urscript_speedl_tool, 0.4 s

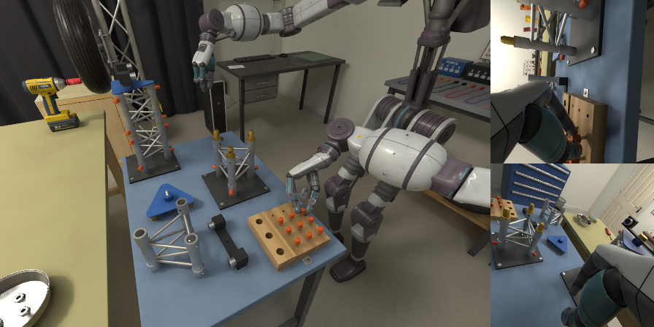R -167 309 974, 0 100 0, -41 0 -91, 11, tips 21 36 154, 23 80 154, 9 54 93. L 172 520 476, -3 70 -71, 100 0 -5, 2, tips 21 -41 154, 24 -72 156, 9 -54 93. Base. Camera 1283, 0 60 80, 100 1 0

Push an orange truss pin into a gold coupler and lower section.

speedl(in_tool([0.000, 0.000, 0.000, 0.00, 0.00, 0.00]), a=5) # right
rq_move(232) # right
set_thumb([0.000, 0.000, 0.000]) # right
set_index([0.000, 0.000, 0.000]) # right
set_middle([0.000, 0.000, 0.000]) # right
speedl(in_tool([-0.012, 0.000, -0.011, 0.00, 0.00, 0.00]), a=5) # left
rq_move(255) # left
set_thumb([0.002, -0.017, -0.006]) # left
set_index([0.002, 0.015, -0.008]) # left
set_middle([0.000, 0.002, -0.011]) # left
set_base([0.000, 0.000, 0.000])
